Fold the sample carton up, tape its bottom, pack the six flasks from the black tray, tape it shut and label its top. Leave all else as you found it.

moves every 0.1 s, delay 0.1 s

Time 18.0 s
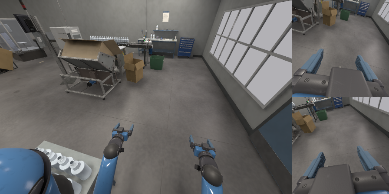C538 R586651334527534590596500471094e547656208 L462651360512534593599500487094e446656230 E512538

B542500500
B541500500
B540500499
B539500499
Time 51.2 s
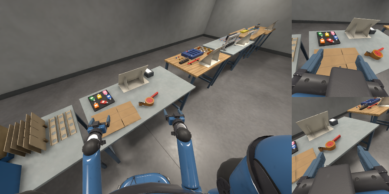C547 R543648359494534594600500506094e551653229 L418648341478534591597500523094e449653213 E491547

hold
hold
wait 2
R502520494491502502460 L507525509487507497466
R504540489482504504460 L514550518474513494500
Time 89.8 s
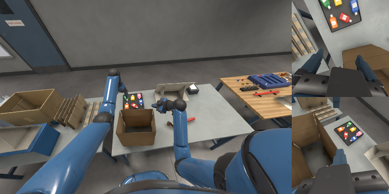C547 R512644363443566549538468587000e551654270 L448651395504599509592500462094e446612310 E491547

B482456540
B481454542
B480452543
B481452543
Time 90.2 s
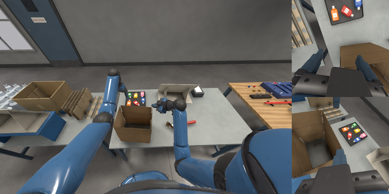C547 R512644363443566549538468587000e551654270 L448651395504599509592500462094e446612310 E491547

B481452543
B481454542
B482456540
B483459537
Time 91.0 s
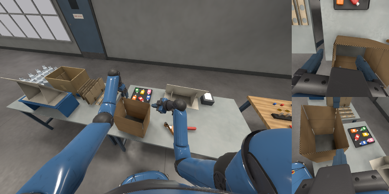C547 R511644363443565549538468587000e549654270 L447650395504599509592500462094e444612311 E491547

B493484515
B496489509
B498495504
hold
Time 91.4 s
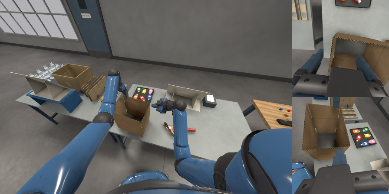C547 R511644363443565549538468587000e548654270 L447650395504599509592500462094e444612312 E491547

hold
hold
hold
hold
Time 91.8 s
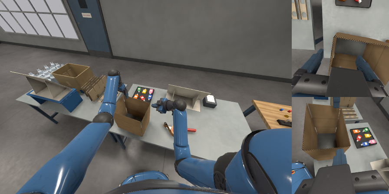C547 R512644363443566549538468587000e549654270 L448651395504599509592500462094e445612312 E491547

hold
R500504500e500505500 L500504500e500505500
R500512500e500512500 L499512500e500512500
R499518500e500518500 L499518500e500518500
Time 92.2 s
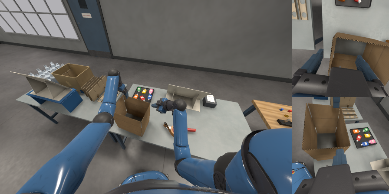C547 R511645363443565549538468587000e548655270 L447651395504599509592500462094e444613312 E491547

R499516500e500518501 L500517500e500518500
R500511500e500512501 L501511500e500512500
hold
L500499499
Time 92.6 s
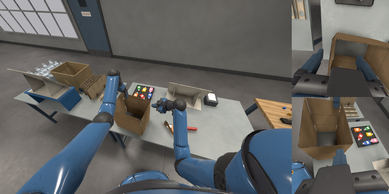C547 R511644363443566549538468587000e549654270 L448651395504599509592500462094e444612312 E491547

hold
hold
hold
R500516494495500500500 L498500502
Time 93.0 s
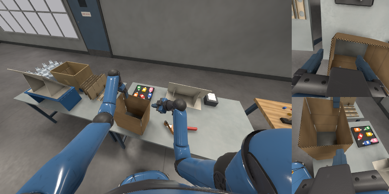C547 R511644363443565549538468587000e549654270 L448650395504599509592500462094e444612312 E491547

R499533488491500500500 L497500503
R499538486489500499500 L498499502
R499535487490500499500
R499521492494500500500
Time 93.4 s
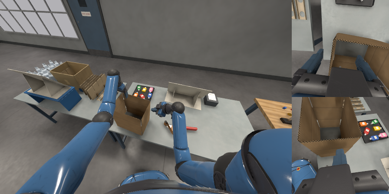C547 R511658358443572540538479590000e549655264 L447650396504599509592500462094e444611313 E491547

R500507497498500500500
hold
hold
hold
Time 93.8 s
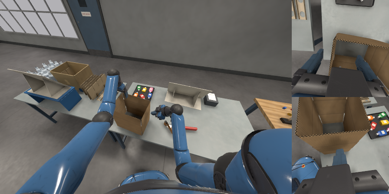C547 R511662357443573538538483591000e549655264 L447650396504599509592500462094e444611313 E491547

hold
R499499500
L499499499
hold
R500499499
hold
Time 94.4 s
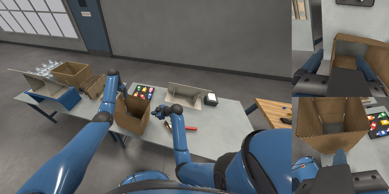C547 R511661357443573538538483591000e549655264 L446650396504599509592500462094e444611312 E491547

hold
R488500505 L501513497
R477500509500499500500 L503525496500499500500
R477500508 L507519495
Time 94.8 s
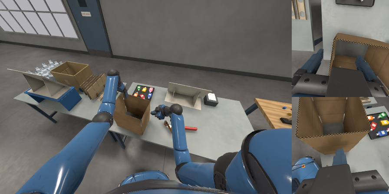C547 R507661358443573537538483591000e548654266 L447654395504599509592500462094e444614311 E491547

R482500507 L512506494
R482500507 L518501492
R479502508 L523502491
R478506508 L524505490
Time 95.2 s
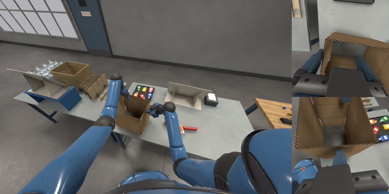C547 R498662362443573537537483591000e546653270 L453658392504599509593500463094e448618308 E491547

R478510509 L523509490
R479514508 L522512492
R480518507 L520516493
R484521506 L517518493
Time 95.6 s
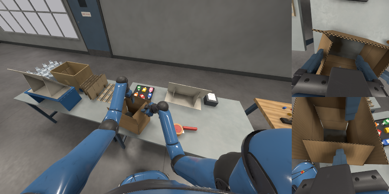C547 R489666366443573537537482591000e543653273 L462662389503599510593501462094e452621305 E491547

R488524505 L515520494
R493524503 L513522495
R497522501 L510525496
R499520501 L507528497
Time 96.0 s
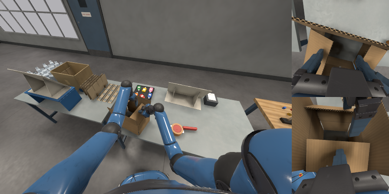C547 R485672368442572538537482591000e543653273 L468669387503599511593501462094e454624303 E491547

R503511500 L504528499
R516494493 L501518500
R531477485
R537467481
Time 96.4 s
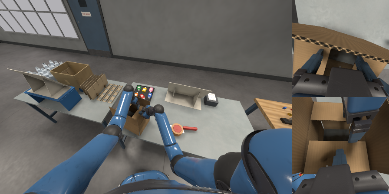C547 R489672364443573537537483591000e545654269 L470678385504600509593500462094e455625301 E491547

R536467478
R526473469
R513481461
R498492455
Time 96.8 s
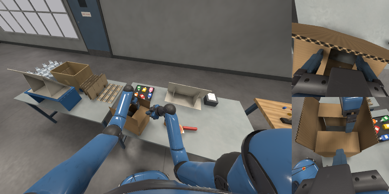C547 R502660353443573537537482591000e548655260 L470677385504599509593500462094e454625301 E491547

R485500453
R476503455
R470502463
R462501484
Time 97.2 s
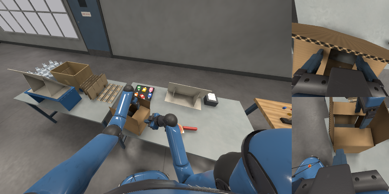C547 R495659334443573537537482591000e552655245 L470677385504599510593500462094e454625301 E491547

R454499505
R451498517
R455497521
R476498523
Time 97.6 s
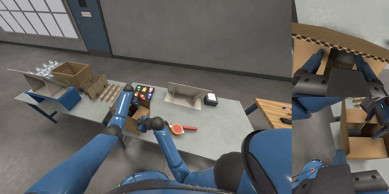C547 R475659336443573537537482591000e545655258 L470677385504599509593500463094e454625301 E491547

R499499523
R510501524
R511502524
R509506524
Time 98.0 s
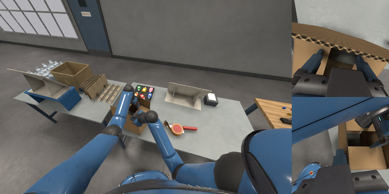C547 R473659345443573537537483591000e542654264 L470677386504599510593500463094e454625302 E491547

R508510523 L499504499
R508516522
R507520521
R505524517
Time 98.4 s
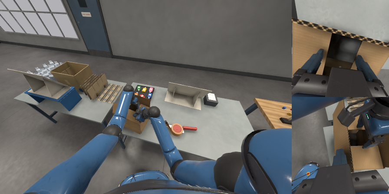C547 R477662354442573537537482591000e542654268 L470677386504599510593500462094e454625302 E491547

R504526513
R503528509
R501527505 L499500501
R500519502 L499483501
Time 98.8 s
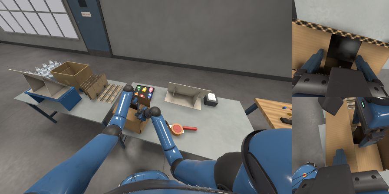C547 R479672359443573538537482591000e543654267 L470677385504600509593500462094e454625302 E491547

L499464502
L499456502
L500456501
L503458505
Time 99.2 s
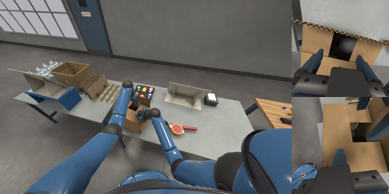C547 R479674359443573537537482591000e543654267 L470662385504599510593500462094e455622304 E491547

L506462512
L512473524
L518484532
L516495529
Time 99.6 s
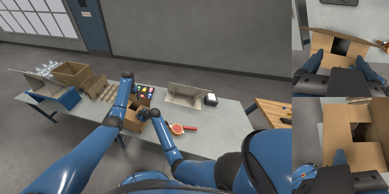C547 R479674359443573537537482591000e543654267 L474648393504599509593500462094e458608313 E491547

L512503523
L509506520
L507508517
L503522509
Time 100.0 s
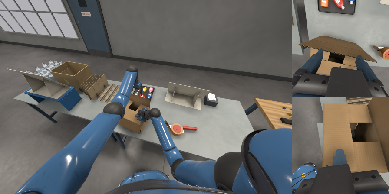C547 R479674359443573537537482591000e543654267 L479649403504600509593500463094e461591320 E491547

L500533500
L497526493
L494521485
L492522480
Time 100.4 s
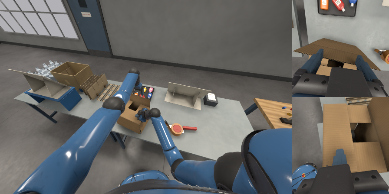C547 R479674360442572538537482591000e543654268 L478654404501599512593503463094e460598319 E491547

L491523477
L491526475
L492529475
L493532477
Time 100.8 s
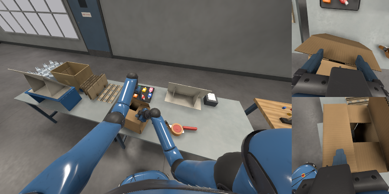C547 R479674360443573538537482591000e543654268 L474657393499599512593505463094e458616309 E491547

L496532481
L498532485
L498531488
L499530492
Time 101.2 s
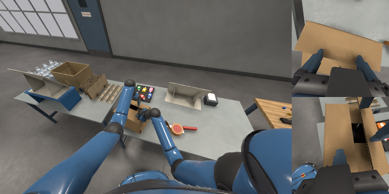C547 R479674360443573538537482591000e543654267 L471668385501599510593502463094e456625301 E491547

R499502499 L500527495
R497488494 L502505501
R496471489 L504480507
R501465484 L505466514
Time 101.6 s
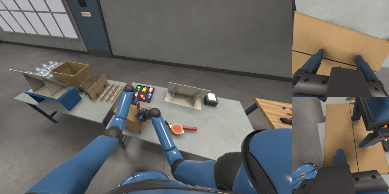C547 R479670358443573537537482591000e543654267 L471672384503600509593500463094e456625301 E491547

R507467481 L504468516
R506480486 L502479511
R502493495
L500500500
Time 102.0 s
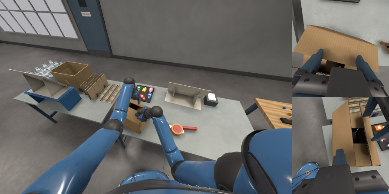C547 R480659351443573537537482591000e543654266 L472661389504600509593500462094e456619306 E491547

hold
hold
L500500500
R507495497 L496494502
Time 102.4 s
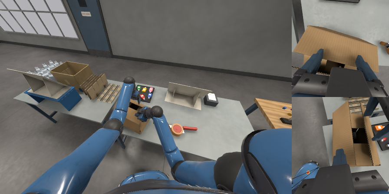C547 R480659351443573537537483591000e543654266 L473661389504599509593500462094e456619306 E491547

R521486491 L487482506
R525484489 L484478507
R514491494 L491487504
L498496501
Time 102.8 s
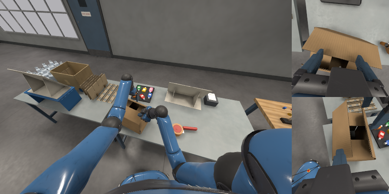C547 R488654348443573537537482591000e545655264 L468655391504599509593500462094e454616309 E491547

hold
R500501500
hold
hold
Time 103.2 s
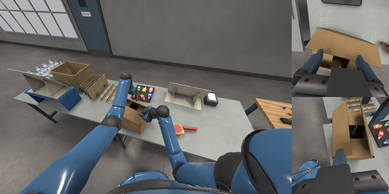C547 R488654348443573537537483591000e545655263 L468655391504599509593500462094e454615309 E491547

R501500499
hold
hold
hold
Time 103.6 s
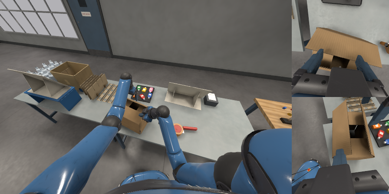C547 R488654348443573537537483591000e545655263 L468655391504599509593500462094e454615309 E491547

R519499503495514502540
R538500506490529505540
R546507506488535507540
R548516506487536507540
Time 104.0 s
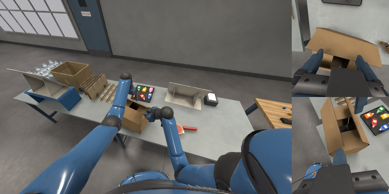C547 R502655350453575546567496574000e548655259 L468655391504599509593500462094e454615309 E491547

R548522506487536506540
R548524506487536506540
R548525505487536506533
R547526504488536505500
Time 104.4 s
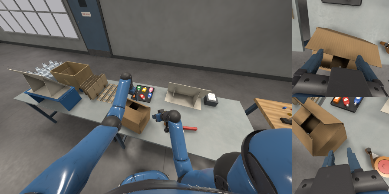C547 R523666353472581551595516527052e549656253 L468655391504599509593500462094e454615309 E491547

R548527504488536505500
R548528503487536506500
R548529502487537506500
R547529502487536506500
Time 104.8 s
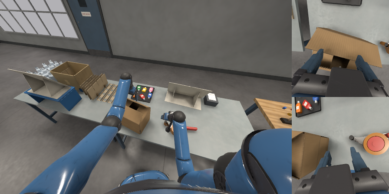C547 R544678354491589545592524470057e550655254 L468654391504599509593500462094e454615309 E491547

R547528503487536506500
R546529502487536505500
R546529501488536505500
R545529501488536506500
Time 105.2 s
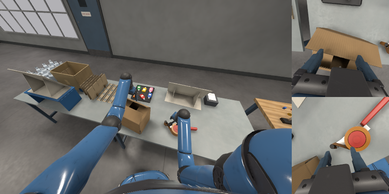C547 R565691355503596528559521422057e551655262 L468655391504599509593500462094e454615309 E491547

R545529501487536506500
R544529501487536506500
R543529501488535506500
R540527501488533505500
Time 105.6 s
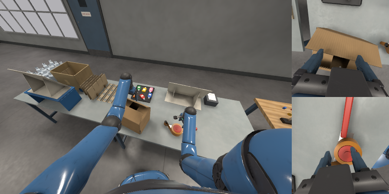C547 R584704355502600507507506400057e558652276 L468655391504599509593500462094e454616309 E491547

R525516500493520503500
hold
R500499499500501500500
hold
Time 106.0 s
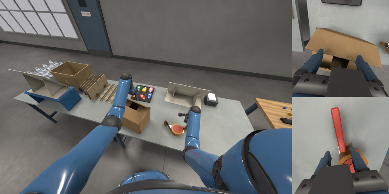C547 R591709355500600500489500401057e561650281 L468655391504599509593500462094e454615309 E491547

hold
hold
hold
R500500501
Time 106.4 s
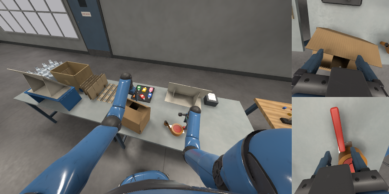C547 R591709355500600500489500401057e561650281 L468655391504599509593500462094e454615309 E491547

R499500501
hold
hold
hold
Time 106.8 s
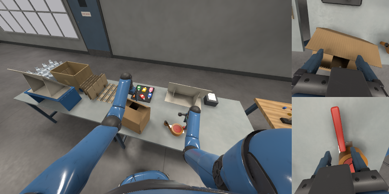C547 R590709356500600500489500401057e561650281 L468655391504599509593500462094e454615309 E491547

R501510497
R501522494
R500526495
R500526499
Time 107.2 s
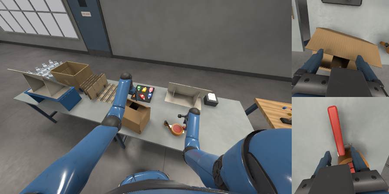C547 R591716354500600500489500401057e561650280 L468655391504599509593500462094e454615309 E491547

R500525500
R500523500
R500514500
hold
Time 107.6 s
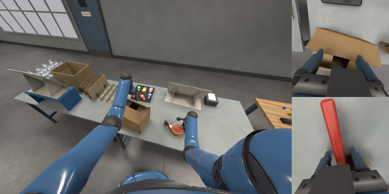C547 R591726354500600499489499401057e562649282 L468655391504599509593500462094e454615309 E491547

hold
R500500500501500499460
R500501500501500499460
R500501500500500500460 L500500500
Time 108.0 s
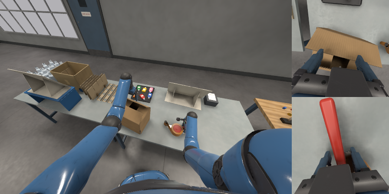C547 R591726354501600500489500401057e562650282 L468655391504599509593500462094e454615309 E491547

hold
R500501500500500500460
R500501500500500500470
hold
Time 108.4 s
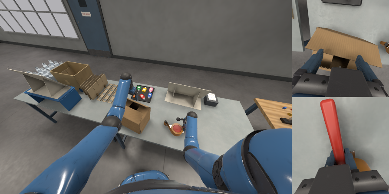C547 R591726354500600500489500401026e562649282 L468655391504599509593500462094e454616309 E491547

hold
R500499500
R500489500
R500477500
R500470500
R499468499
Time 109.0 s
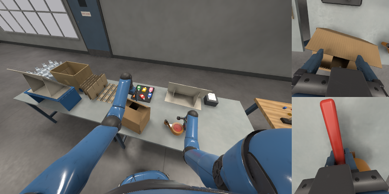C547 R591718354501600500489500401026e561650280 L468655391504599509593500462094e454615309 E491547

R499469499
R500472500
R500483500
hold
